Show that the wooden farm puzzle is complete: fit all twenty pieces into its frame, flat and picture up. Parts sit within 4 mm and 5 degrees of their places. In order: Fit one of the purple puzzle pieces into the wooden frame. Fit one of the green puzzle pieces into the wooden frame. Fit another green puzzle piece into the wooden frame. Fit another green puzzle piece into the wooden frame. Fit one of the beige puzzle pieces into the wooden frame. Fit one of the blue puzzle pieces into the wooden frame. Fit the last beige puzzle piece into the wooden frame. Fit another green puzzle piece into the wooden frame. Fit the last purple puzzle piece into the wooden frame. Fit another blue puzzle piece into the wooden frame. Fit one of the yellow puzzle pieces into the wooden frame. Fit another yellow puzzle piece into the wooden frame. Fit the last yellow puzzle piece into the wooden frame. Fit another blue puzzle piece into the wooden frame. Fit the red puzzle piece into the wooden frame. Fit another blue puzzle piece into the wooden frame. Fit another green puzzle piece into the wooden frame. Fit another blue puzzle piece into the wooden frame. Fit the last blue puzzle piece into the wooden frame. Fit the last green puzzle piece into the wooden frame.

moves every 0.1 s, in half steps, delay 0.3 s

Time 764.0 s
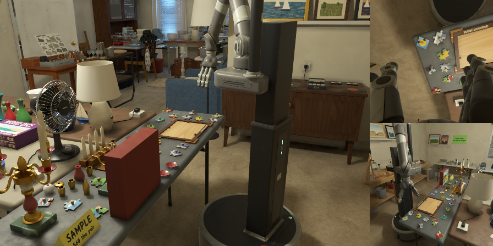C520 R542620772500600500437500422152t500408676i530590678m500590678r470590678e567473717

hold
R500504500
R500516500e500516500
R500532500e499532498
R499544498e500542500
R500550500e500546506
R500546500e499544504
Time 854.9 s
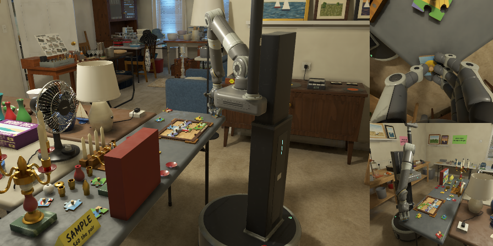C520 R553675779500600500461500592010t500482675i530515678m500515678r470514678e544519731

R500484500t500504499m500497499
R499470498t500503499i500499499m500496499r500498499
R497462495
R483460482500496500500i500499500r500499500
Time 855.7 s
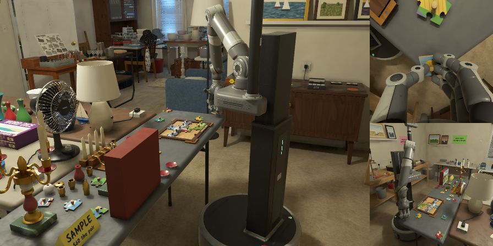C520 R550665776500600500459500591008t500484675i530512677m500515678r470511677e542511723

R414498415498480499500
R411500413498480501500
R413500413498480501500
R411500413500480500500e455494437
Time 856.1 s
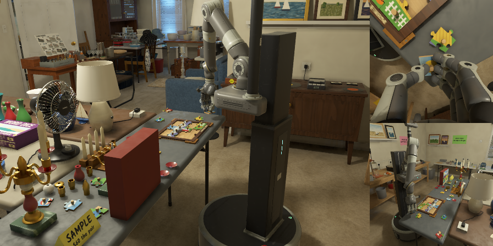C520 R534663760500600500448500585008t500484675i530512678m500515678r470511678e535506711

R411500413500480500500
R413500413498480501500
R413500413498480501500
R413500413500480500500
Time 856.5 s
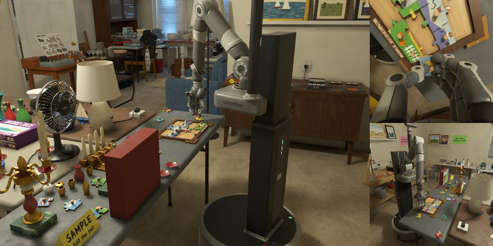C520 R515663741500600500435500576008t500484675i530512678m500515678r470511678e526504698

R411500413500480500500
R412500415498482501500
R414500415498482501500
R416502416501480502500e470514431
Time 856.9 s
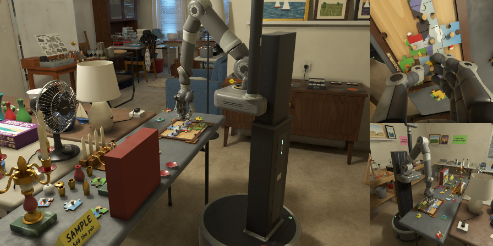C520 R495663721500600500424500565008t500484675i530512678m500515678r470511678e518505683

R424504423501482502500e471516437
R439512439500486500500e475520459
R456520458498490501500
R477524477
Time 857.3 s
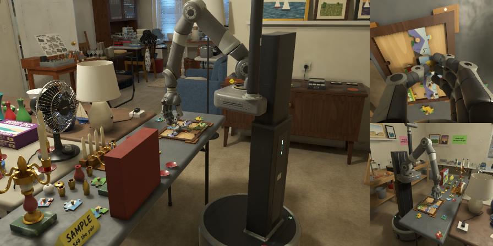C520 R476663702500600500416500554008t500484675i530512678m500515678r470511678e511508668

R492524492501498502500
R499520498
R498512501
hold
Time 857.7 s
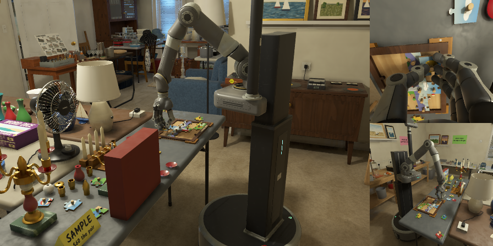C520 R468668694501600500412501548008t500484675i530512678m500515678r470511678e506513666

hold
R502500499
hold
hold
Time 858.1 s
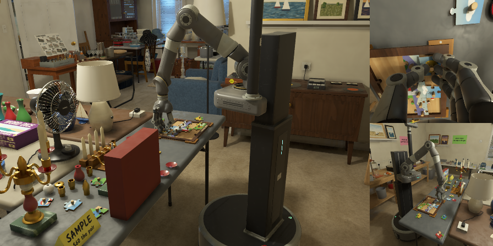C520 R467670694500600500412500548008t500484675i530512678m500515678r470511678e505514666

R502500499501500504500
R503500497504500507500
R503502497504500507500
R499504498
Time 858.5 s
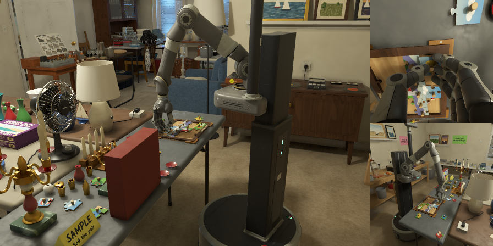C520 R468670694500600500412500548008t500484675i530512678m500515678r470511678e506513667

R501506502
R500506500
R500508500
R500510500
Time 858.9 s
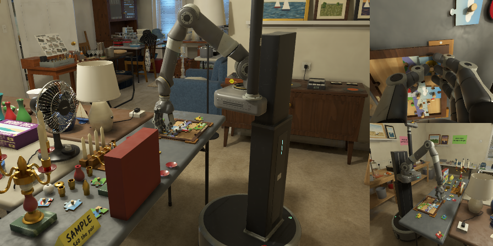C520 R468671694496600502412495548008t500484675i530512678m500515678r470511678e506513668

R500508500
R500506500
hold
hold
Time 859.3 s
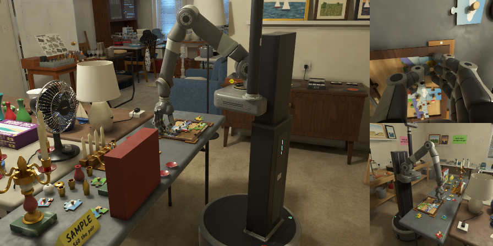C520 R468673694496600502412496548008t500484675i530512678m500515678r470511678e505514668

hold
Rt500502500
Rt500501500m500499500
Rt500499500i500501500m500501500r500501500
Rt500498500i500503500m500502500r500503500
Rt500496500i500504500m500504500r500504500
Rt500495500i500505500m500505500r500505500
Rt500492500i500508500m500506500r500509500
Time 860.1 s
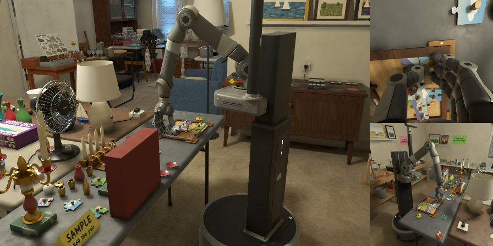C520 R468673694496600502412495548010t500483676i530512678m500516679r470512678e505515668

Rt500492500m500504500
Rt500493500
Rt500494500i500503500
hold
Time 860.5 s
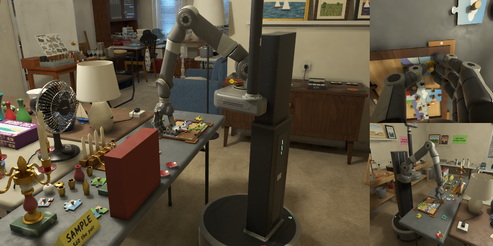C520 R468673694496600502412495548022t500477676i530520678m500522678r470520677e505515668

hold
R500498500
R500494500t500500501
R500488500t500503500
R497478497500502500500
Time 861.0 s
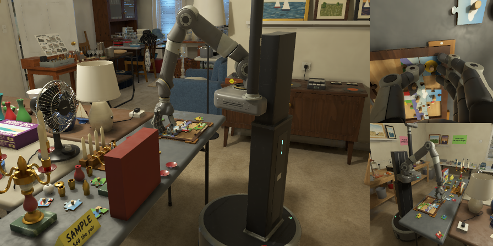C520 R468673694496600502412495548028t500472675i530522678m500523679r470522678e505515668

R491470490499506498500t500503500
R475472474499512498500t500502500
R458478457499518498500
R439486441499526498500
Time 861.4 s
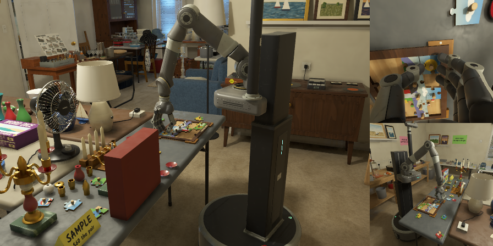C520 R467670693496600502413496549026t500473676i530523678m500523679r470522678e507512665

R426494428499534498500
R419498420499536498500
R418500416499536498500
R417500418498538499500e482552424
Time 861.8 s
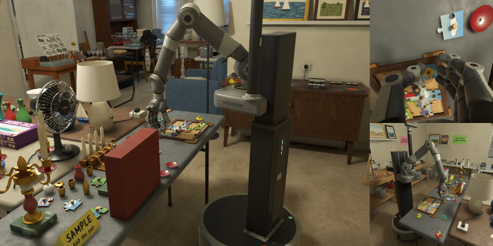C520 R456665682497600502423497563025t500475676i530523678m500523679r470522678e505515651

R419502420498538501500
R428506428498532501500
R441508441498526501500
R459512461498518501500
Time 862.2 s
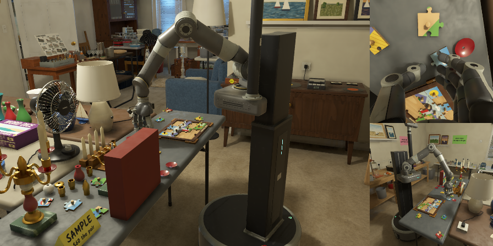C520 R438665664500600501445499583024t500475676i530523678m500523679r470522678e501527634

R476514477499510502500
R489512490499504502500
R497508497
R501504502500500500500
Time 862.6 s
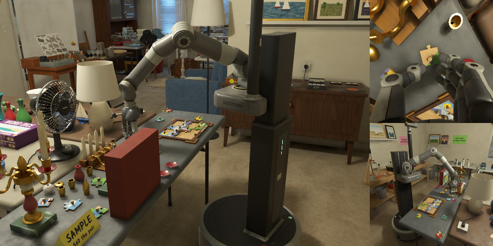C520 R426668652501600500460500592024t500475676i530523678m500523679r470522678e498535628

hold
hold
hold
R500510500t500501499m500498499
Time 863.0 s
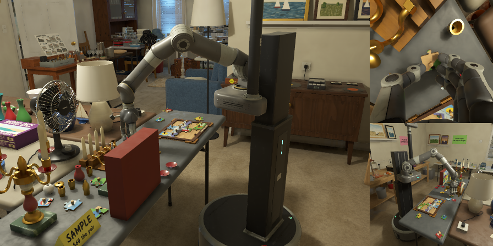C520 R426669652500600500461500592024t500475676i530523678m500523679r470522678e497536628

R500518500t500503499i500499500m500497499r500499500
R498522501t500504500i500496500m500496499r500496500
R498520501t500501500i500500501m500499500r500500501
R501514502t500502500i500499500m500499500r500499500
R502508501t500504500i500496500m500496500r500496500
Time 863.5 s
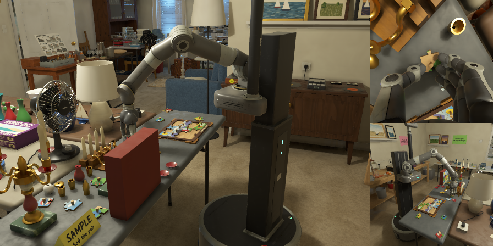C520 R425672652500600500461500592021t500476675i530522678m500521678r470522678e496538628

Ri500495500r500495500
Rm500496500
R500500500t500504500i500495500m500496500r500495500
hold
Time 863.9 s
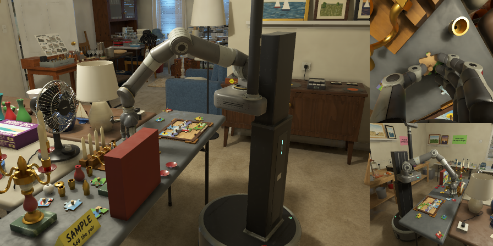C520 R425675652500600500461500592016t500479675i530519678m500518678r470519678e495540629

Rt500501500i500499500m500499500r500499500
Rt500502499i500500499r500499499
R500498500
R500492500t500503499i500498499m500497499r500498499
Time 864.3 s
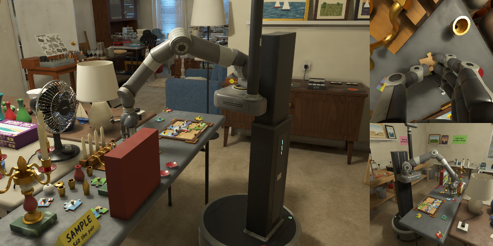C520 R425675652500600500461500592009t500482675i530514678m500515678r470514678e495540629

R500484500r500499500
R502472501
R505462505
R520458511500498500500
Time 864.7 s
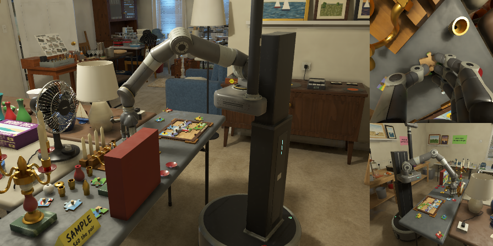C520 R425673652500600500461500592008t500483675i530513677m500515678r470513677e496539629

R539464523500494500500
R561474538500490500500
R581486551500486500500
R596494558499484498500e525446533
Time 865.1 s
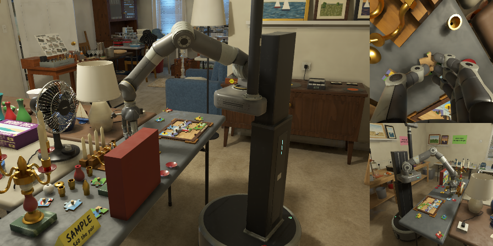C520 R430665654500600500459500591008t500484675i530513677m500515678r470513677e500530630

R602498560499482498500
R603500564499482498500
R603500564499482498500
R605500564501482498500
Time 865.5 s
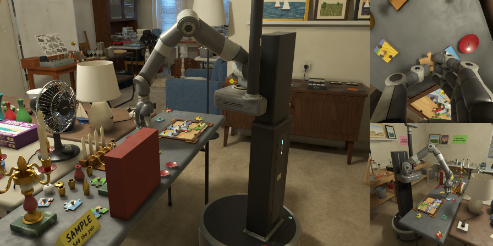C520 R450663667499600500448500586008t500484675i530512677m500515678r470513677e506517638

R605500562502482499500
R603500562500482500500
R603500564499482498500
R603500564499482498500
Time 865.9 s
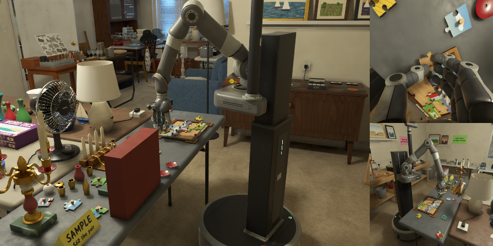C520 R474663681499600500437499577008t500484675i530512677m500515678r470513677e512507652

R603500562499484498500
R599502561499484498500
R591506555499484498500e533490570
R571512544499488498500e522500560
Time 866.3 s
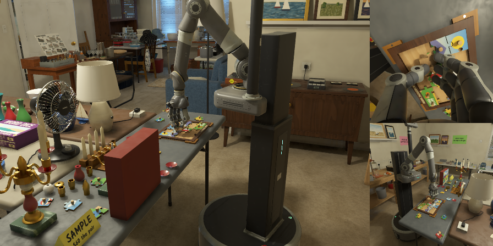C520 R497663695499600500427500568008t500484675i530512677m500515678r470513677e520500672

R551520530502492499500
R527526516502496499500
R510526506
R502520501m500496499
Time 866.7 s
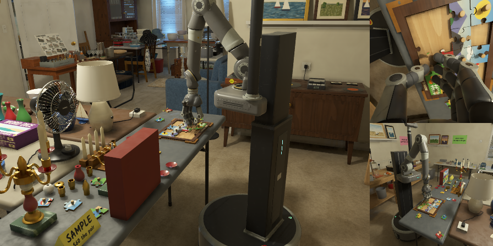C520 R513666705500600500420500560008t500484675i530512677m500515678r470512677e526500688

R501512502
hold
hold
R499500498
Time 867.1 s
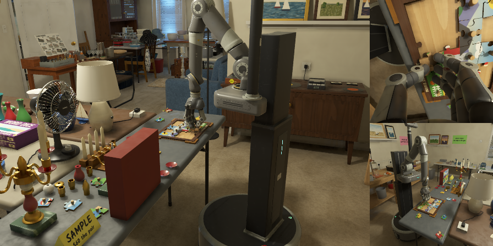C520 R514670706500600500420500560008t500484675i530512677m500515678r470513677e525503693

hold
hold
R502502499503498505500
R501502498507496511500
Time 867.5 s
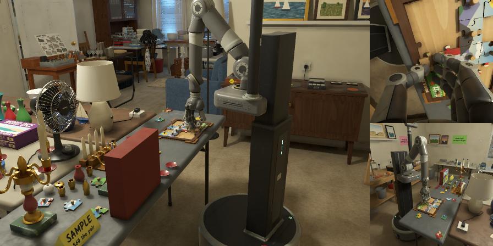C520 R514670706500600500420500560008t500483675i530512677m500515678r470513677e525503694

R502500499506498509500
R500502500
R499506498
R500508500
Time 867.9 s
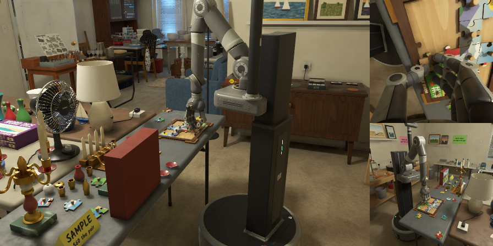C520 R515671706495600504419494559008t500483675i530512677m500515678r470513677e529503700

R501508502
R500508500
R500508500
R500506500
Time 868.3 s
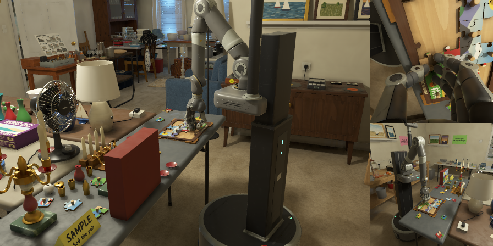C520 R514672705495600504419493559008t500483675i530512677m500515678r470512677e528505702

hold
hold
Rt500501500m500497499
Rm500499500
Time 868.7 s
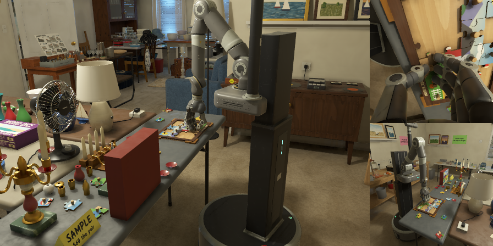C520 R514673705495600504419493559009t500483675i530513677m500515678r470513677e528506703

Rt500499500i500501500m500501500r500501500
Rt500498500i500503500m500502500r500503500
Rt500496500i500504500m500504500r500504500
Rt500495500i500505500m500505500r500505500
Rt500493501i500506501m500506500r500507501
Rt500493501i500506501
Rt500493501
Rt500493501r500502501
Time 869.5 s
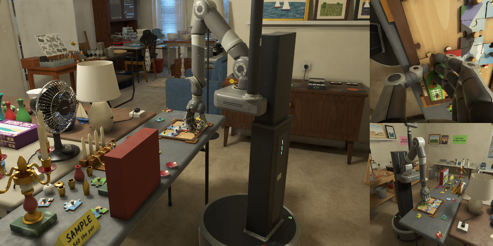C520 R514673705495600504419493559018t500479675i530518677m500520678r470518677e528506703

Rr500502500
hold
R502500499
R502494499
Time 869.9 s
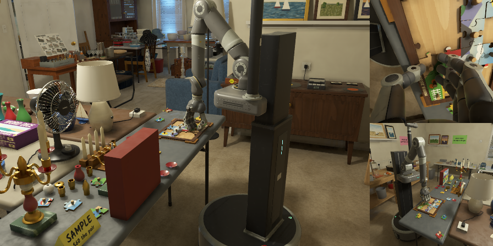C520 R514673705495600504419493559025t500474676i530521678m500523678r470522678e528506703

R499488498i500501500
R495478495500498500500t500502500
R486470487t500504500
R473472468500494500500
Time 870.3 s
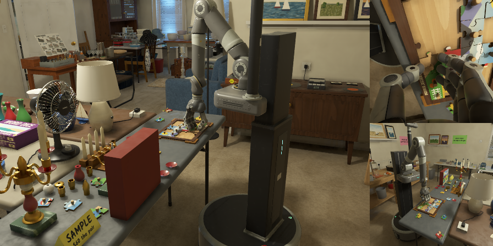C520 R514672705495600504419493559028t500471676i530522678m500523678r470523678e529505701

R460478448499490498500
R449488433499488498500
R445494423499486498500
R442498418498484499500e469504419
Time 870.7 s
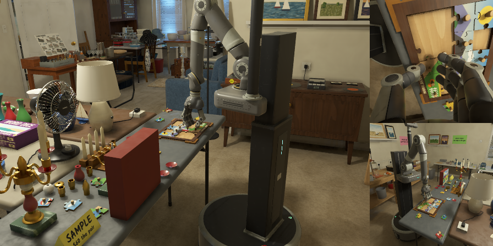C520 R509666698495600503417494555024t500475676i530522678m500523678r470523678e526500687

R433500410498484499500e474508424
R430502405499484496500e476512415
R426500399499482496500e481514410
R426498399499482498500e483516411
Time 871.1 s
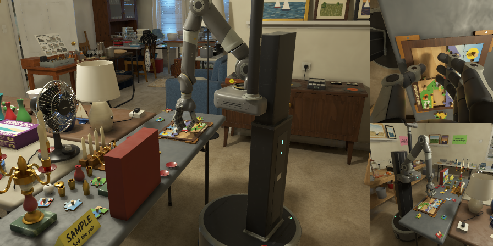C520 R495665680496600502411495545024t500475676i530522678m500523678r470523678e519500668

R424500400498482499500e487520417
R424500400498480499500e487524425
R424500400499480498500e489526433
R430502405500482500500e489530441
